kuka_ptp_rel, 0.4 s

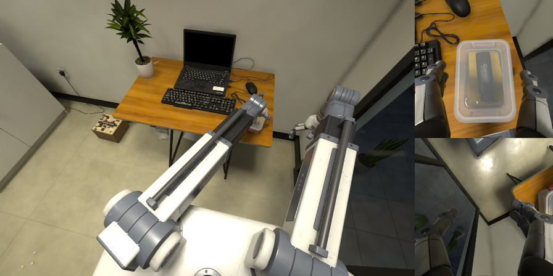R joints 15 97 53 0 -97 -75, 504 -290 159, 0 0 -100, 49 87 -1, 95, tips 0 -56 146, 12 56 147, -12 56 146. L joints -24 83 135 -10 -48 102, 695 -87 77, 58 -12 -81, -27 -96 -5, 126, tips 0 75 145, 12 -74 147, -12 -74 147. Torso joints 583. Camera 30 15 791, 53 12 -84, 22 -97 0

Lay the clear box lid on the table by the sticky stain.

L: PTP_REL {A1 0.09, A2 -1.25, A3 2.5, A4 -0.14, A5 1.25, A6 0.19}
